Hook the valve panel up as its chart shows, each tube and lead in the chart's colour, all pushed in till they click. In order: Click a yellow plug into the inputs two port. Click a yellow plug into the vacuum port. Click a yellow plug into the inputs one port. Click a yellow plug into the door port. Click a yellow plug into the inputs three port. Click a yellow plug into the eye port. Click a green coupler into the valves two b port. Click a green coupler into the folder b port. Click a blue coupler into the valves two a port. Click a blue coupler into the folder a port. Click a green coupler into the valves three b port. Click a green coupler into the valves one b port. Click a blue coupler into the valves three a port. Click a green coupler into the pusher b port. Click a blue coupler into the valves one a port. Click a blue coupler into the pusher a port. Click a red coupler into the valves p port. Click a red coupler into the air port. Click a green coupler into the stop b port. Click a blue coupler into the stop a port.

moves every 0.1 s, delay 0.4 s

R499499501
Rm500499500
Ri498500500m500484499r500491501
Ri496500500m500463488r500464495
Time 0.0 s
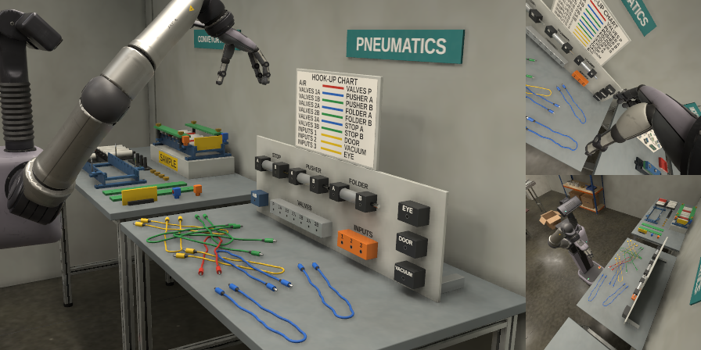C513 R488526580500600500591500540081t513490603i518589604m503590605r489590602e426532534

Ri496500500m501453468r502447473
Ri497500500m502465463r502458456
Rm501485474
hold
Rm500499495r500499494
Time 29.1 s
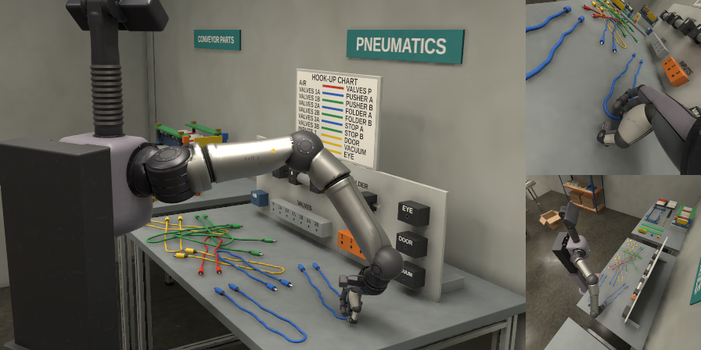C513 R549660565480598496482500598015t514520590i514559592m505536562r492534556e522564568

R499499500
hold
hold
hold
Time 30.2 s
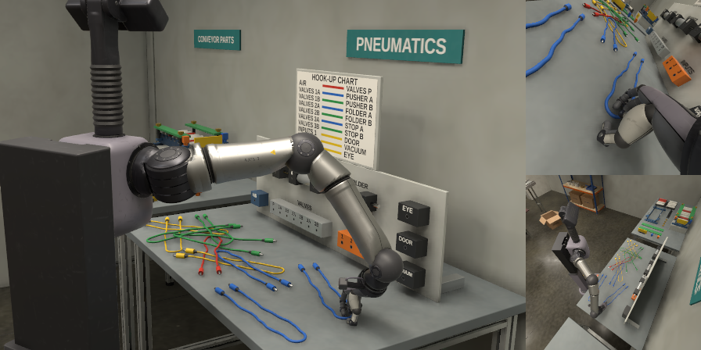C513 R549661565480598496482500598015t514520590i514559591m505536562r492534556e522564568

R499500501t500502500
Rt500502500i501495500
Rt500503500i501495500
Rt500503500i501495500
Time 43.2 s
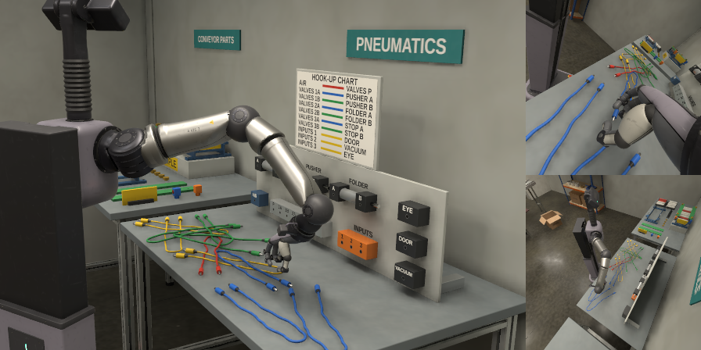C513 R504639593481598490448499586016t514520590i514559591m506537562r492534556e482555625

B532555501
B530551500
B526546500
B523541500
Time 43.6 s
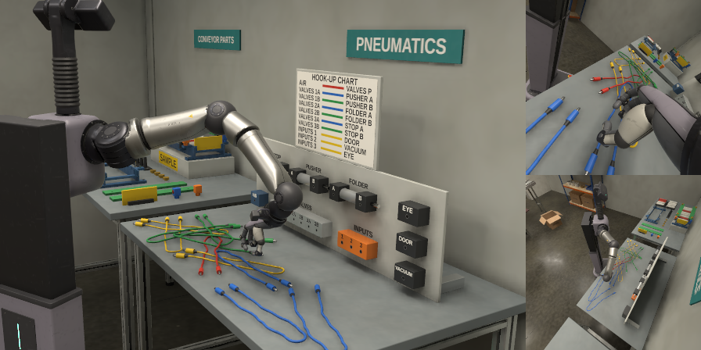C513 R489639619481598489448499586016t514520590i514559591m506537562r492534556e468555651

B520534501
B517528501
B512521501
B508515500
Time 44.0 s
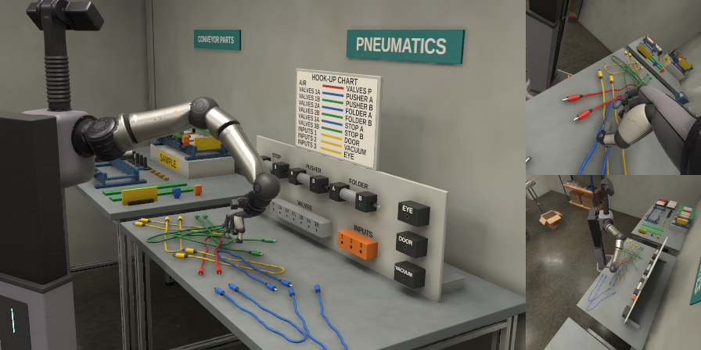C513 R478639640481598489448499586016t514520590i514559591m506537562r492534556e456555670

B504508500
hold
hold
hold
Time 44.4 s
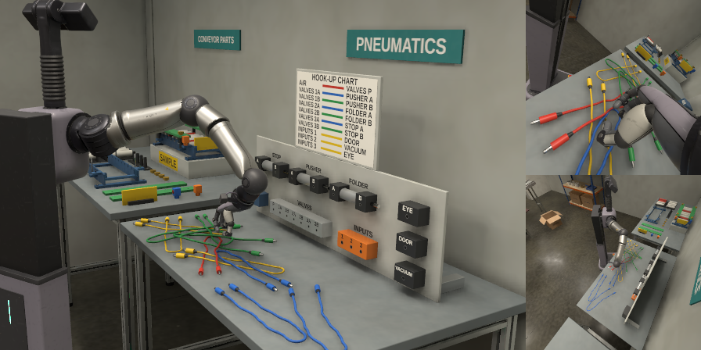C513 R471639651481598489448499585016t514520590i514559591m506537562r492534556e451556680

hold
hold
R496499501500503500500
R493500501500506500500
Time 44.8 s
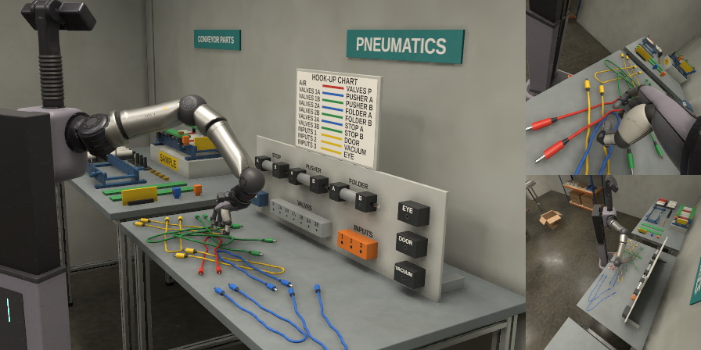C513 R471639652481598490448499585016t514520590i514559591m506537562r492534556e451555681

R487501503501511502500
R483501504502516503500
R479501505502519504500
R477501505503521504500
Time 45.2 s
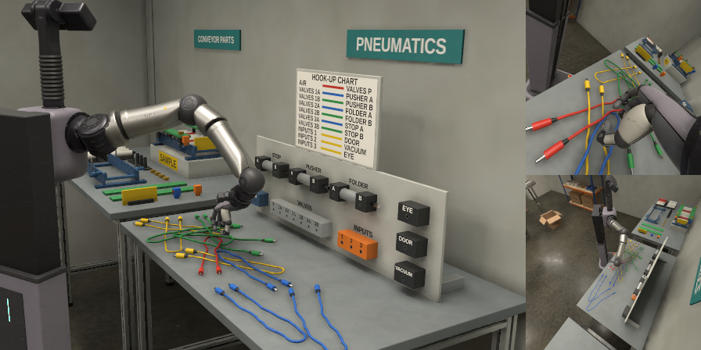C513 R470639652481598490449499586016t514520590i514559591m506537562r492534556e450555681

R476501505503521504500
R475501505503521504500
R475501505503521503500
R476502505504521503500
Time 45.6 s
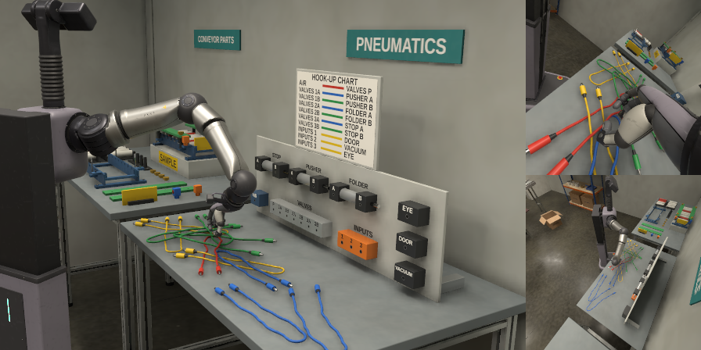C513 R463640653476597497469495595016t514520590i514559591m506537562r492534556e450553680

R477504504504521503500e498497489
R478507504504520503500
R482514503503516502500
R487520503503512501500
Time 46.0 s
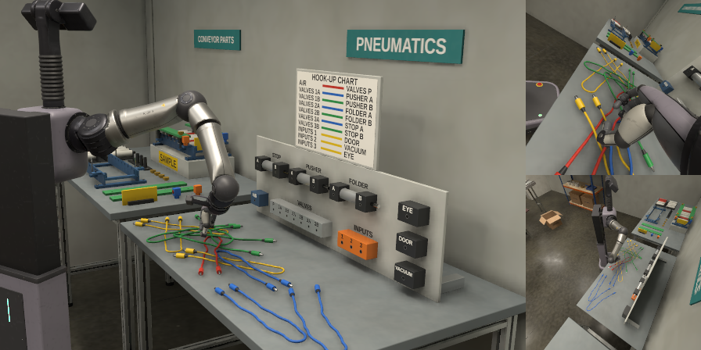C513 R456640655472596506491492599016t514520590i514559591m506537562r492534556e449552679

R493522502502508501500
R497519501
R499512500
hold
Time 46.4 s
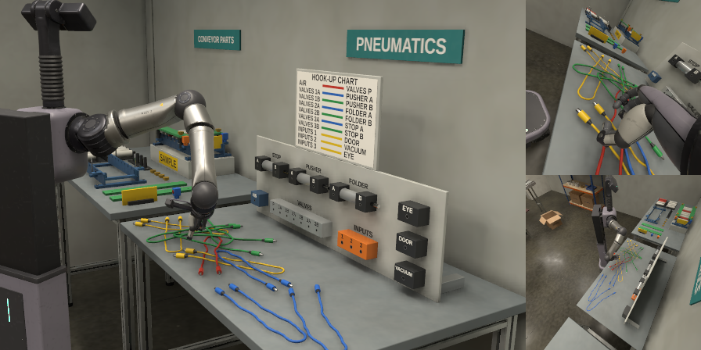C513 R449643657472595516513487598016t514520590i514559591m506537562r492534556e449553674

hold
hold
R498501503498501502500
R495504505497503505500
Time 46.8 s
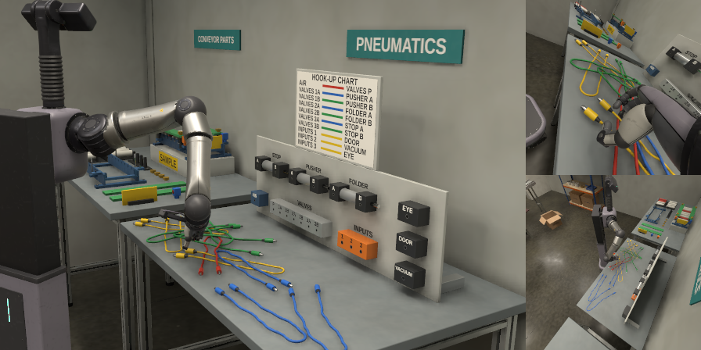C513 R448649657472594519519486597016t514520590i514559591m506537562r492534556e450556671

R491508508495505510500
R488512510494507514500
R488515510494507515500
R490517509495506513500
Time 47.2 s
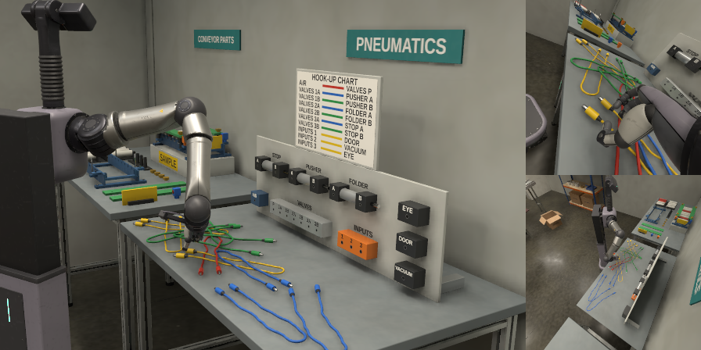C513 R448650657470594518520488597016t514520590i514559591m506537562r492534556e450556672

R493517506497504508500
R496516503498502504500
R498514501
R499511501
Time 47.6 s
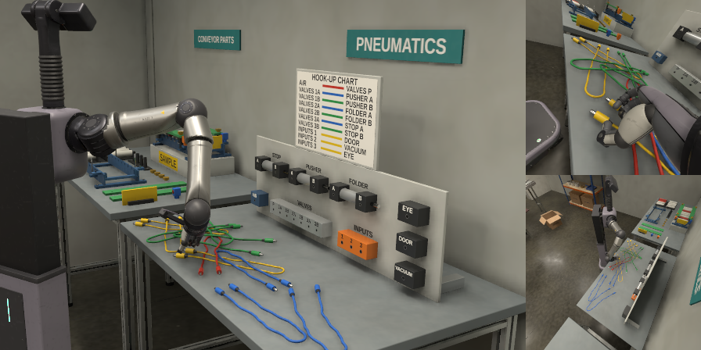C513 R443656660456588515529499596016t514520590i514559591m506537562r492534556e451558673

hold
hold
R499500500
Rt500504500i500496500
